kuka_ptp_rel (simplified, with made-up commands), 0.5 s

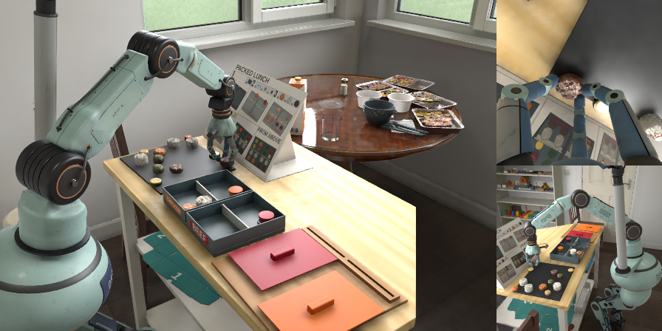R joints -46 45 73 -9 55 -68, 405 443 31, 1 1 -100, -49 87 0, 29, tips 0 -44 147, 10 6 147, -10 7 147. Torso joints 205. Base. Camera 196 -1033 752, 18 88 -45, 98 -20 0

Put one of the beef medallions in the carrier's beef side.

PTP_REL {A1 1.01, A2 -9.32, A3 6.15, A4 -0.22, A5 4.23, A6 2.89}
GRIP(14.7)
